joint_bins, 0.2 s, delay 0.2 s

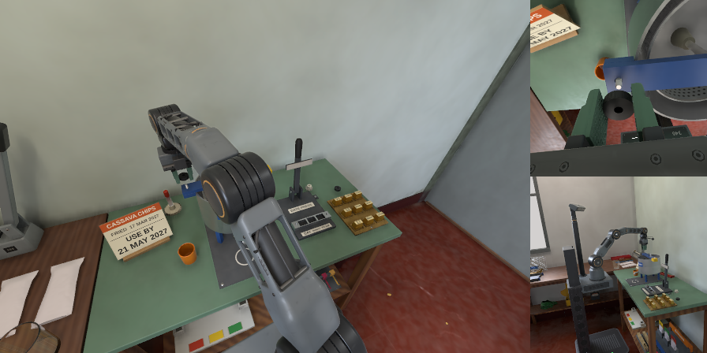R joints -11 39 59 0 83 -167, 610 112 301, 0 1 -100, -2 -100 -1, 29. Torso joints 580. Base. Head -27 40. Camera 15 128 749, 68 -35 -64, -45 -89 0

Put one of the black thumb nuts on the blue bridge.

128 128 130 128 126 128 0 128 128 128 128 128 128
